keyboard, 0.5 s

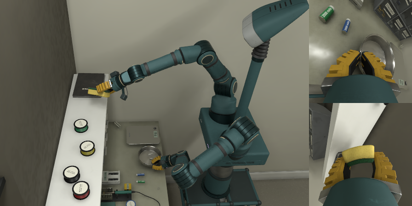R -207 931 1191, -82 57 3, -46 -62 -64, 49. L 71 1473 1177, -82 55 16, -16 -48 86, 1. Camera 1508, 3 64 77, 100 -5 0

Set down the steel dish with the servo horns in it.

R> i30 q20 l1 x3 L> r1 z33
